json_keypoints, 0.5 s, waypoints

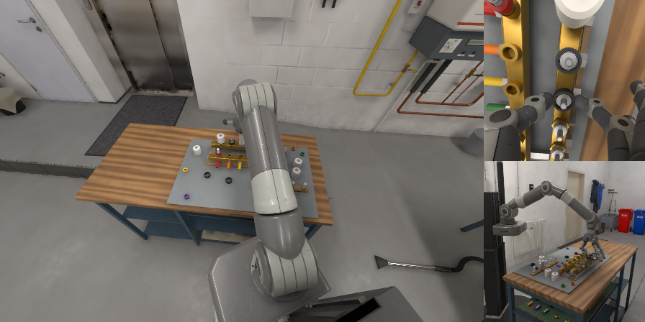R 723 -168 99, 0 1 -100, 90 -43 0, 30, tips 0 -29 176, 30 105 171, 0 25 177, -30 105 171. Base. Head -22 51. Camera 11 127 861, 59 -24 -77, -38 -92 0
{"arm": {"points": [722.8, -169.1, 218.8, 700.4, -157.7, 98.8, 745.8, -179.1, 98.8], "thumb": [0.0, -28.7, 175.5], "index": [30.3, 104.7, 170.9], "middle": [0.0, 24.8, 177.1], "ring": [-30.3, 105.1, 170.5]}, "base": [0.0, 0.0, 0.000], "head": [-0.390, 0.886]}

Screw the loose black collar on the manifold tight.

{"arm": {"points": [722.2, -169.3, 219.5, 720.6, -144.6, 99.6, 725.2, -193.0, 99.5], "thumb": [0.0, -28.8, 175.6], "index": [30.3, 102.8, 171.8], "ring": [-30.3, 103.3, 171.2]}, "base": [0.2, 0.0, 0.000]}
